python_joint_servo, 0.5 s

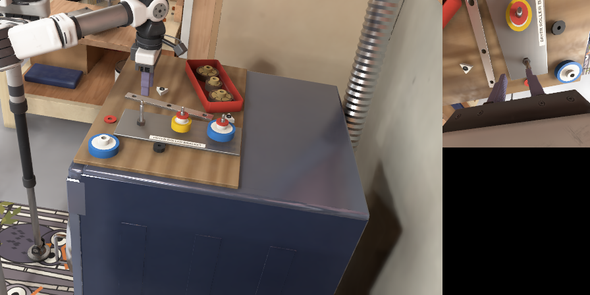R joints 82 106 -71 121 -67 97 45, 603 -111 123, 1 1 -100, -2 -100 -1, 40. Torso joints 678. Base. Camera 784 -1221 773, 3 81 -59, 99 7 15
arm.servo_j([1.426, 1.846, -1.240, 2.119, -1.162, 1.689, 0.783])
arm.gripper.move(0.040)
torso.move(0.678)
base.move(0.000, 0.000, 0.000)

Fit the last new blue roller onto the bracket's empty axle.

arm.servo_j([1.756, 1.791, -1.254, 2.132, -1.211, 1.711, 0.455])
